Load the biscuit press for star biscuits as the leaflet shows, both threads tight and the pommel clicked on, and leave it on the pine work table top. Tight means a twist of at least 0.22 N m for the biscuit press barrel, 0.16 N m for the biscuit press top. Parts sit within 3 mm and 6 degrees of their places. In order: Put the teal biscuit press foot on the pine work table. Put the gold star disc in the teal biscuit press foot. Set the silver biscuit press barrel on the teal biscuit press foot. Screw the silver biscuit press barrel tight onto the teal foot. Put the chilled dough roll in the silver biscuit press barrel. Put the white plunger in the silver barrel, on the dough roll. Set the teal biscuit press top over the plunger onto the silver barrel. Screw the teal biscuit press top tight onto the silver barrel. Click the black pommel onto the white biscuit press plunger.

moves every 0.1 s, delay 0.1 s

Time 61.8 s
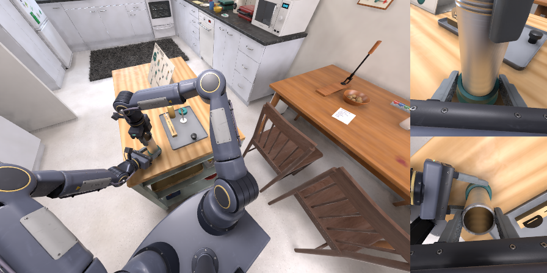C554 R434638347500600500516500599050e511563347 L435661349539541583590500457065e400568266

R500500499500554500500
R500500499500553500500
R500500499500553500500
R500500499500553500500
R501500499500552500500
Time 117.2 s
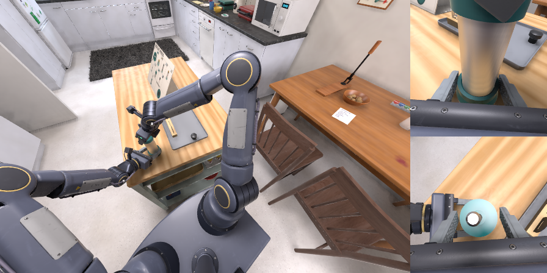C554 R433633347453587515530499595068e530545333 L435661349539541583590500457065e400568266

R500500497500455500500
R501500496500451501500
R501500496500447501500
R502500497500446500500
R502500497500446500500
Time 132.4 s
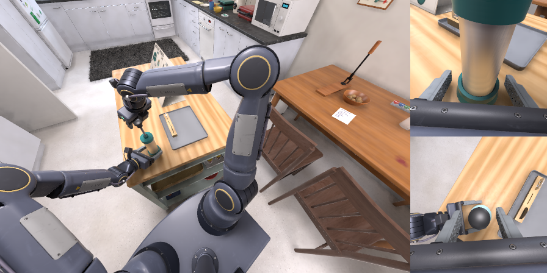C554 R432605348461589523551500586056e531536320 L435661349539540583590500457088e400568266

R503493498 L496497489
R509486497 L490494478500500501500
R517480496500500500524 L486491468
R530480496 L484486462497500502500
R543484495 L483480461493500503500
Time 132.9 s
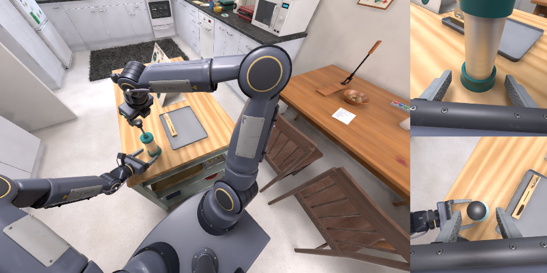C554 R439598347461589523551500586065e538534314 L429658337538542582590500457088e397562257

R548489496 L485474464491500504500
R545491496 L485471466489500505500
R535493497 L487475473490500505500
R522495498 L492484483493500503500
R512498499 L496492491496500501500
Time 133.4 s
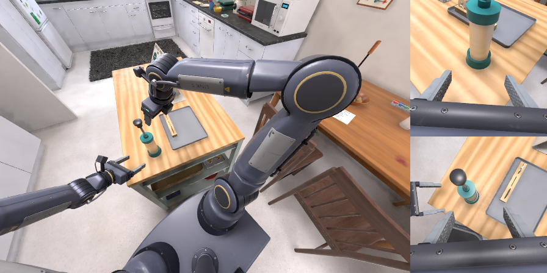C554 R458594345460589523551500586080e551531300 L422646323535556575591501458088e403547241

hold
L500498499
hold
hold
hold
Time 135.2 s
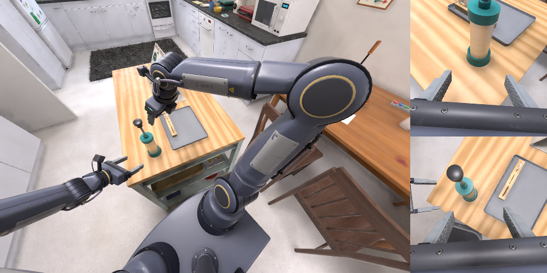C554 R460594345461589523551500586080e552531297 L422645321535558574591500458088e405544238

done
